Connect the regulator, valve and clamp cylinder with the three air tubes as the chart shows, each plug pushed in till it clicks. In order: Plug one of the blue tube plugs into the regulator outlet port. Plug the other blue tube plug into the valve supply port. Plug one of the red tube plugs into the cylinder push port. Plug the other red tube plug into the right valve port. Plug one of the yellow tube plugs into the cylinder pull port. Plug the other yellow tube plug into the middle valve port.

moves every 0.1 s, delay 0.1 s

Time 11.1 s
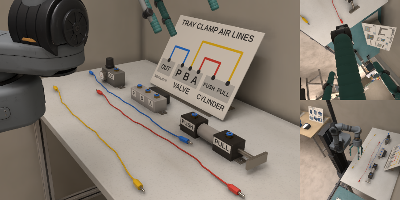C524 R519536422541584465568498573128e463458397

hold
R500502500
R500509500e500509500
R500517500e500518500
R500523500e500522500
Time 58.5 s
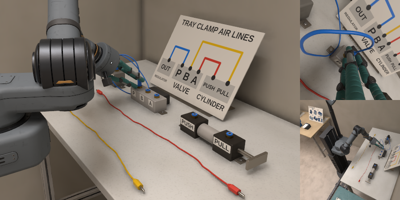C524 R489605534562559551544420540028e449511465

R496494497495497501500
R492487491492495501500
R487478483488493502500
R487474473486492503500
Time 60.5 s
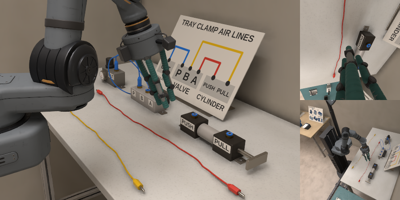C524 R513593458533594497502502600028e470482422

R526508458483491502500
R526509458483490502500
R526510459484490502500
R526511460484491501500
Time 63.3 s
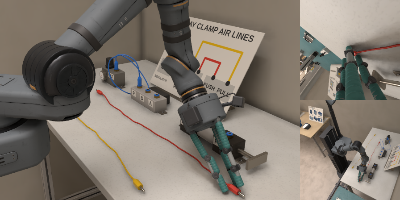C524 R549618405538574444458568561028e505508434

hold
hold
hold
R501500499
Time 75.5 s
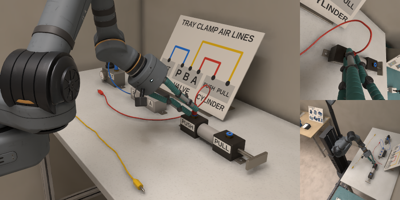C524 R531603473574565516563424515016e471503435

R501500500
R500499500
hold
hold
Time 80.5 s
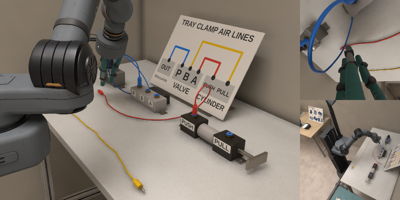C524 R459605537476587542559548435028e470505458

R495516510507508513500
R498511504505506509500
R500506501503504505500
R500502500
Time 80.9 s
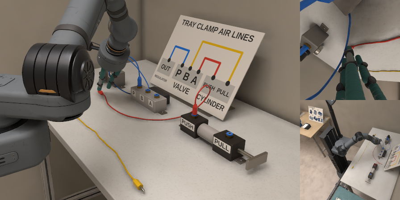C524 R456611541468579552542561433028e472515457

hold
hold
R498505504
R495509508
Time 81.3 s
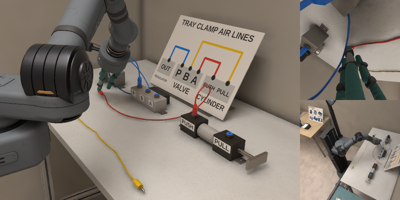C524 R456612541467579552542562433028e472517457

R494513511
R494513511
R495511508
R497508505
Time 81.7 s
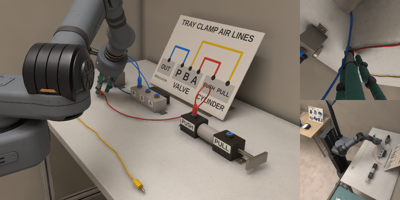C524 R454617545467579552542562433028e472521461

R498505503
R499504501
hold
R499504501500500500500
R499504501500500500472
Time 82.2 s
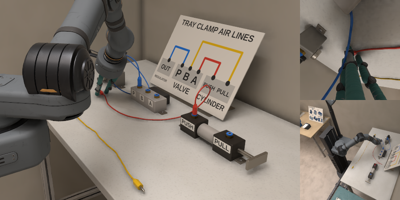C524 R453618546467578553542562433028e471523462

hold
hold
R500503501
hold
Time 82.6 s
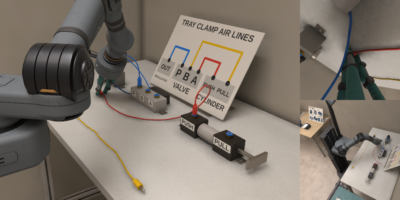C524 R453618546467578553542562433019e471523462

hold
hold
hold
hold
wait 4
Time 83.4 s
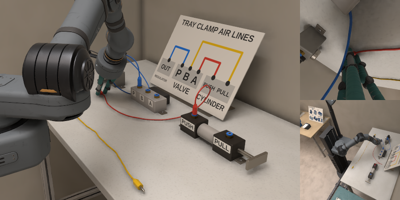C524 R453619546467578553542562433017e471523462

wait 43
R500498501499498497500
R499493501498495493500
R499485501497492489500
R499478499497490487500
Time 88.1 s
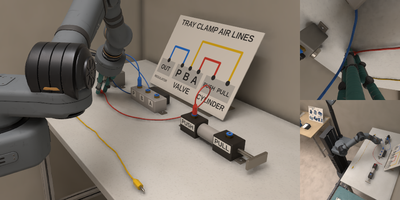C524 R453615546471582549552557436017e469518464

R499474497496490486500
R501473494495490485500
R503475491495489485500
R506476488496489485500
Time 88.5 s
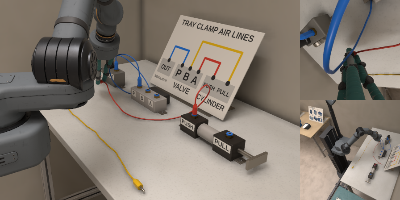C524 R453606545480589542569543442017e465507466

R509479484496489484500
R511482481495490484500
R513485481495490485500
R515487480495490485500
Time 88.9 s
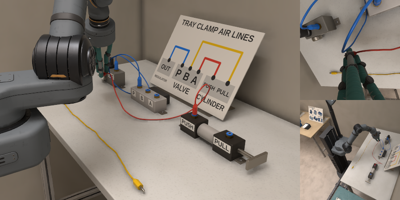C524 R458596537497594535587520454017e460496461

R517489479495489484500
R517491479496489485500
R517493479496489485500
R519494479495490485500
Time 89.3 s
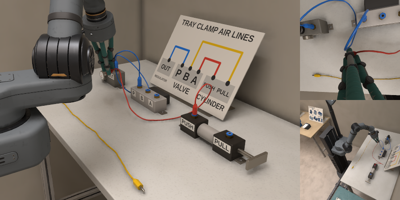C524 R465593529510594532594501467017e458492457

R520496479495490485500
R520497480495489485500
R521497481496490485500
R522498482496490485500
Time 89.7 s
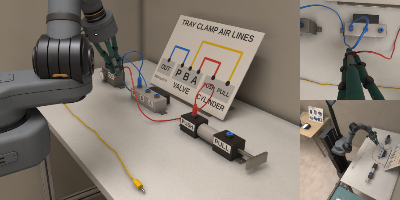C524 R473591521526592529596478483017e457489452

R523499483496489485500
R523500484496489485500
R524501485496490485500
R526502487496490485500
